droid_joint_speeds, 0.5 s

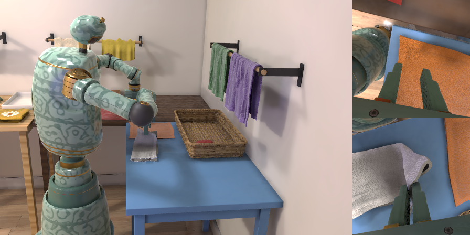R joints 85 40 -92 127 96 -80 116, 370 -60 98, 3 35 -94, 8 93 35, 6. L joints 80 77 -86 139 108 -101 3, 329 297 101, 0 0 -100, 100 -1 0, 29. Torso joints 297. Base. Camera 253 -1606 715, 16 93 -33, 99 -16 4

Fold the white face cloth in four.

[-0.31, 0.48, 0.16, 0.13, -0.15, 0.47, -0.58, 0.94, 0.00, 0.00, 0.00, 0.00, 0.00, 0.00, 0.00, 0.74, 0.000, 0.000, 0.000, 0.000]
